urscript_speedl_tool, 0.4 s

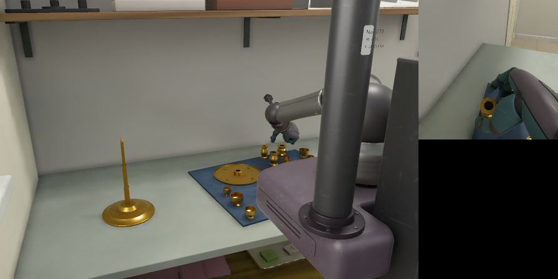R 283 492 1373, -22 79 57, 93 0 37, 33, tips 15 14 124, 15 80 125, 6 43 74, -10 40 66, -21 39 59. Base. Camera 569, 0 34 94, 100 1 0

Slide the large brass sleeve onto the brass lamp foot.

speedl(in_tool([-0.033, 0.019, 0.031, 0.00, 0.00, 0.00]), a=5)
rq_move(168)
set_thumb([0.000, 0.000, 0.000])
set_index([0.000, 0.000, 0.000])
set_middle([0.000, 0.000, 0.000])
set_ring([0.000, 0.000, 0.000])
set_little([0.000, 0.000, 0.000])
set_base([0.000, 0.000, 0.000])
